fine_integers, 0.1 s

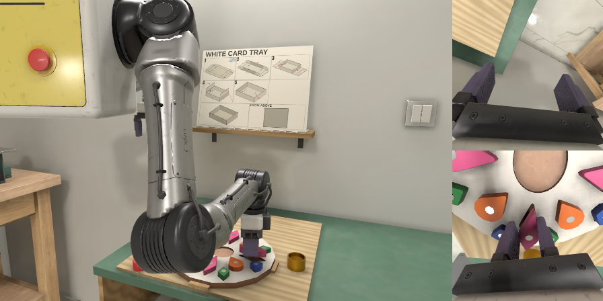R 173 -402 903, 0 0 -100, 100 1 0, 29. L 442 -76 1166, 0 0 -100, 0 100 0, 94. Base. Camera -552 -378 1290, 98 6 -18, 6 -100 1
17298,-40246,90285,22104,22301,59,2922,44224,-7565,116587,7,-31412,-6,9400,0,0,0

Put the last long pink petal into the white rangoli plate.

17298,-40249,90086,22094,22309,61,0,44227,-7573,116593,8,-31412,-5,9400,3,0,0
